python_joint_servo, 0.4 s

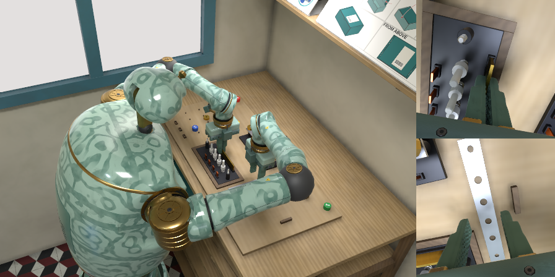R joints 114 11 -102 93 -110 95 -129, 498 -2 59, -1 0 -100, 1 -100 0, 39. L joints 97 45 -85 122 122 -112 23, 449 169 45, 0 -1 -100, 100 0 0, 3. Torso joints 197. Base. Camera -89 -834 1080, 33 68 -65, 91 -41 2
right.servo_j([1.993, 0.198, -1.785, 1.627, -1.918, 1.661, -2.252])
right.gripper.move(0.039)
left.servo_j([1.695, 0.794, -1.478, 2.129, 2.125, -1.961, 0.395])
left.gripper.move(0.003)
torso.move(0.197)
base.move(0.000, 0.000, 0.000)

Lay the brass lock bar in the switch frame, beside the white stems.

right.servo_j([1.949, 0.194, -1.814, 1.642, -1.965, 1.613, -2.195])
left.servo_j([1.694, 0.793, -1.479, 2.129, 2.123, -1.960, 0.396])
left.gripper.move(0.018)
